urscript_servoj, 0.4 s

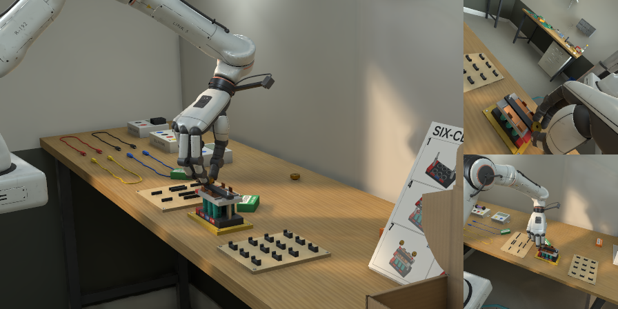R joints 17 39 87 -51 105 123, 520 -237 101, 1 -1 -100, -97 -23 0, 15, tips 20 48 176, 34 87 178, 9 83 177, -14 60 80, -31 59 72. Torso joints 510. Camera -331 -1728 567, 51 83 -24, 85 -53 -3
servoj([0.3045, 0.6791, 1.5138, -0.8975, 1.8347, 2.1470])
rq_move(226)
set_thumb([0.020, 0.048, 0.176])
set_index([0.034, 0.087, 0.178])
set_middle([0.009, 0.083, 0.177])
set_ring([-0.014, 0.060, 0.080])
set_little([-0.031, 0.059, 0.072])
set_torso([0.510])

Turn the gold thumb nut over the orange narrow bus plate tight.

servoj([0.4550, 0.7875, 1.3257, -0.6489, 2.0462, 2.5102])
rq_move(254)
set_thumb([0.023, 0.060, 0.172])
set_index([0.032, 0.081, 0.176])
set_middle([0.008, 0.080, 0.175])
set_ring([-0.015, 0.061, 0.079])
set_little([-0.030, 0.059, 0.073])
